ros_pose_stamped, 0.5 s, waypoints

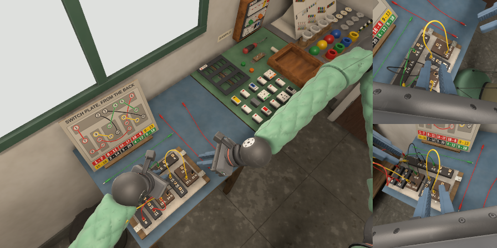R 611 -35 214, 58 39 -71, 56 -83 0, 17. L 662 102 207, 16 -55 -82, -96 -27 -1, 17. Base. Camera 394 245 1028, 38 -35 -86, -66 -75 2
right_pose: {position: {x: 0.6110, y: -0.0354, z: 0.2136}, orientation: {x: -0.884, y: -0.271, z: -0.365, w: 0.110}}
right_gripper: {position: 0.0173}
left_pose: {position: {x: 0.6618, y: 0.1023, z: 0.2066}, orientation: {x: 0.759, y: -0.579, z: 0.239, w: 0.178}}
left_gripper: {position: 0.0174}
base: {forward: 0.0000, left: 0.0000, turn_left: 0.000}

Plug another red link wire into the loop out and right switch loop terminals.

right_pose: {position: {x: 0.6750, y: -0.1003, z: 0.2231}, orientation: {x: -0.764, y: -0.529, z: -0.305, w: 0.209}}
left_pose: {position: {x: 0.6408, y: 0.0451, z: 0.2341}, orientation: {x: 0.826, y: -0.545, z: 0.121, w: 0.076}}
base: {forward: -0.0004, left: 0.0001, turn_left: -0.001}
